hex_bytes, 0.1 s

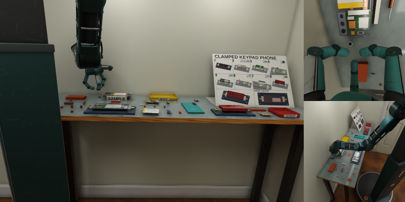R -303 246 1058, 7 99 8, -51 11 -85, 26, tips 0 -21 136, 18 11 136, -19 11 136. Base. Camera 296, 1 28 96, 100 -3 0

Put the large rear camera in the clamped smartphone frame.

7FF8078117B27E97EDD31800800800800800800800800800800800800
